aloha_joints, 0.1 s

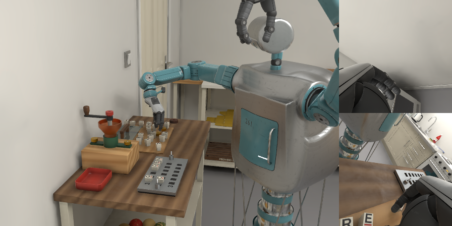R joints 118 97 -115 103 124 -79 -85, 339 -435 938, 0 1 -100, 7 100 1, 16, tips 15 25 124, 15 69 125, 7 43 74. L joints 147 41 -74 69 -90 115 -150, 451 300 1406, 0 0 -100, -100 0 0, 45, tips 15 -17 124, 21 -77 125, 4 -77 125. Torso joints 278. Base. Camera 985 899 1471, -45 -84 -30, -89 47 1
[2.567, 0.707, -1.287, 1.206, -1.573, 2.010, -2.621, 0.46, 0.015, -0.017, 0.124, 0.021, -0.077, 0.125, 0.004, -0.077, 0.125, 2.052, 1.696, -2.006, 1.795, 2.159, -1.381, -1.486, 0.17, 0.015, 0.025, 0.124, 0.015, 0.069, 0.125, 0.007, 0.043, 0.074, 0.278, 0.000, 0.000, 0.000]

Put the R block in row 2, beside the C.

[2.567, 0.707, -1.287, 1.206, -1.573, 2.010, -2.621, 0.47, 0.015, -0.017, 0.124, 0.021, -0.076, 0.125, 0.004, -0.077, 0.125, 2.034, 1.682, -2.001, 1.756, 2.162, -1.494, -1.652, 0.17, 0.015, 0.025, 0.124, 0.015, 0.069, 0.125, 0.007, 0.044, 0.073, 0.278, 0.000, 0.000, 0.000]
